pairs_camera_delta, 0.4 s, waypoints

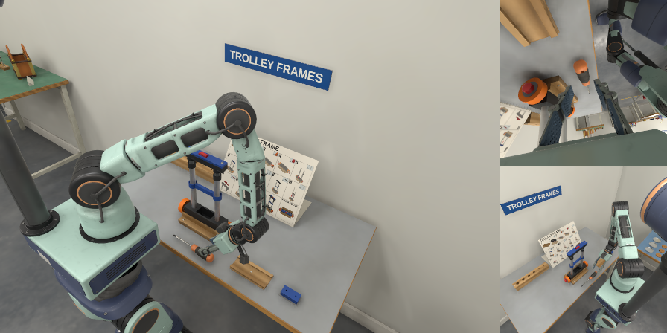R -147 285 1106, -57 37 73, -56 48 -68, 50. Base. Camera 974, 6 -80 -60

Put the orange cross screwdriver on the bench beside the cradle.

position x=+21 y=-40 z=-44 rotation rx=-0.4 ry=-0.1 rz=-0.1 | base forward=+0 left=+0 turn_left=+0.0
